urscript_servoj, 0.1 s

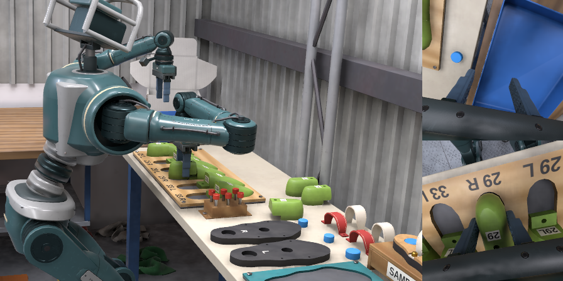R joints 86 31 -84 130 91 -96 104, 297 -75 37, -1 -1 -100, 8 100 -1, 47. L joints 103 73 -78 103 99 -112 32, 400 390 170, 1 0 -100, 0 100 0, 60. Torso joints 256. Base. Camera -469 -1900 633, 41 88 -24, 91 -41 5
servoj([1.5093, 0.5405, -1.4599, 2.2729, 1.5877, -1.6716, 1.8068]) # right
rq_move(147) # right
servoj([1.8000, 1.2778, -1.3686, 1.7993, 1.7354, -1.9569, 0.5629]) # left
rq_move(116) # left
set_torso([0.256])
set_base([0.000, 0.000, 0.0000])

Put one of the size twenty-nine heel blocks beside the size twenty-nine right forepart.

servoj([1.4973, 0.5433, -1.4714, 2.2716, 1.5668, -1.6646, 1.8013]) # right
rq_move(170) # right
set_base([0.000, 0.000, 0.0001])
